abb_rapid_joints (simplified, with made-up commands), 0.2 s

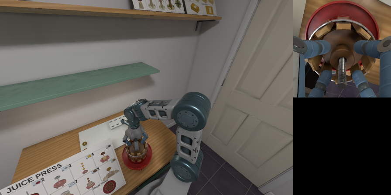R joints 72 -94 1 124 0 55 135, 386 -51 167, 0 0 -100, -40 -92 0, 60, tips 0 -39 158, 39 0 157, 0 39 157, -39 0 157. Torso joints 589. Base. Camera 13 114 780, 69 -46 -55, -55 -83 0
MoveAbsJ [72.4,-93.6,0.8,123.9,0.0,55.2,134.5], v10, fine, tool0;
g_MoveTo 59.9;
Set_thumb [0.0,-39.5,157.6];
Set_index [39.2,0.0,156.9];
Set_middle [0.0,39.5,157.4];
Set_ring [-39.1,0.0,157.1];
Set_torso [588.7];
Set_base [0.0,0.0,0.0];

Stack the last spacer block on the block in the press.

MoveAbsJ [69.5,-91.1,1.9,119.1,-0.5,59.5,130.3], v150, fine, tool0;
g_MoveTo 59.8;
Set_thumb [0.0,-39.3,157.7];
Set_index [39.7,0.0,156.9];
Set_middle [0.0,39.6,157.4];
Set_ring [-39.6,0.0,157.1];
